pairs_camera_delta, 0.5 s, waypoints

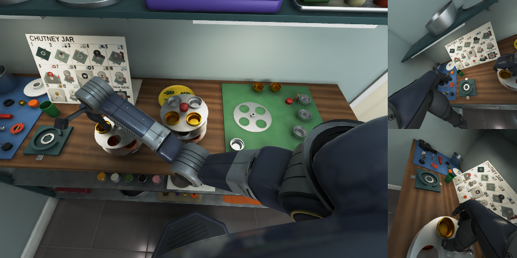R -342 -23 630, -1 54 84, -79 -52 33, 42, tips 15 8 124, 14 86 125, 6 43 72, -10 41 63, -22 40 56. L -510 -32 332, 0 54 84, 38 78 -50, 96, tips 15 12 123, 21 -106 124, 4 -106 125, -13 -107 122, -28 -104 102. Base. Head -22 57. Camera 656, 0 -54 -84

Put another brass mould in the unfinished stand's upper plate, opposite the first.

R: position x=+24 y=-62 z=-76 rotation rx=-0.2 ry=+0.4 rz=+0.5 grip=+1 thumb thumb_x=+0 thumb_y=+0 thumb_z=+0 index index_x=+0 index_y=+0 index_z=+0 middle middle_x=+0 middle_y=+0 middle_z=+2 ring ring_x=+0 ring_y=+0 ring_z=+2 little little_x=+1 little_y=+0 little_z=+3 | L: position x=+1 y=+0 z=+0 rotation rx=+0.0 ry=-0.1 rz=+0.0 | base forward=+0 left=+0 turn_left=+0.0
